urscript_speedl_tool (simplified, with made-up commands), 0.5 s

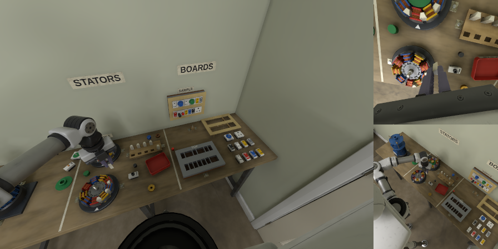R -346 519 308, 0 100 0, 72 0 69, 11. Base. Camera 641, 0 68 73, 100 0 0

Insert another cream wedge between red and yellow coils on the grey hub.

speedl(in_tool([0.002, -0.079, 0.045, 0.00, -0.01, -0.76]), a=5)
rq_move(255)
set_base([0.000, 0.000, 0.000])
